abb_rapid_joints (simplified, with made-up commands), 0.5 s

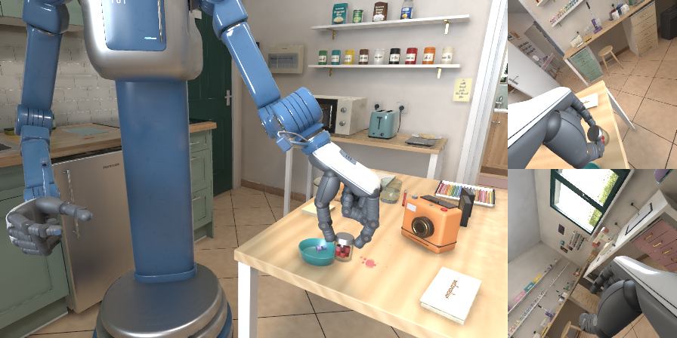R joints -14 21 -24 93 17 20 88, 596 -98 926, 49 87 4, 87 -49 0, 31, tips 21 30 177, 21 102 178, 9 62 105, -14 57 94, -30 56 85. L joints 15 25 -10 93 -7 -89 67, 723 477 918, 0 -2 -100, -50 -87 1, 21, tips 21 -37 176, 21 -94 178, 9 -64 89, -15 -61 79, -31 -60 72. Torso joints 601. Camera 1284 185 1239, -95 16 -28, 16 99 1
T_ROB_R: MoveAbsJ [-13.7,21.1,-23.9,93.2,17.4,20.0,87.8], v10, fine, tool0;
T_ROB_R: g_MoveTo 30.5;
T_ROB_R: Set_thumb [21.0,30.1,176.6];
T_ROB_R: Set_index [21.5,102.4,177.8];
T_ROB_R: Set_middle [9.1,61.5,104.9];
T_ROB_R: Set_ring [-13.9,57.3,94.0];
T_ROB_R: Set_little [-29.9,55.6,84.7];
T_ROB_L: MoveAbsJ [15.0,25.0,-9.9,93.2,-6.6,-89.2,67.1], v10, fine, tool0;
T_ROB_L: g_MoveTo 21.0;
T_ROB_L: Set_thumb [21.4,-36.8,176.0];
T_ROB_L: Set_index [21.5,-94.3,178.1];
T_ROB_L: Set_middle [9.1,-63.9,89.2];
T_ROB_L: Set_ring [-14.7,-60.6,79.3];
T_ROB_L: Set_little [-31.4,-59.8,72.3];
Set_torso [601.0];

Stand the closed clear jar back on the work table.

T_ROB_R: MoveAbsJ [-13.7,21.1,-23.9,93.3,17.4,19.9,87.8], v10, fine, tool0;
T_ROB_R: g_MoveTo 30.3;
T_ROB_R: Set_thumb [20.9,30.3,176.6];
T_ROB_R: Set_index [21.3,101.9,177.8];
T_ROB_R: Set_middle [9.1,61.4,105.2];
T_ROB_R: Set_little [-29.5,55.7,84.8];
T_ROB_L: MoveAbsJ [20.9,23.2,-5.7,78.7,-12.4,-91.3,78.2], v200, fine, tool0;
T_ROB_L: g_MoveTo 6.0;
T_ROB_L: Set_thumb [23.7,-63.6,168.8];
T_ROB_L: Set_index [25.4,-68.0,170.1];
T_ROB_L: Set_middle [9.1,-64.0,89.2];
T_ROB_L: Set_ring [-14.2,-60.3,79.4];
T_ROB_L: Set_little [-30.3,-58.9,72.4];
Set_torso [600.0];
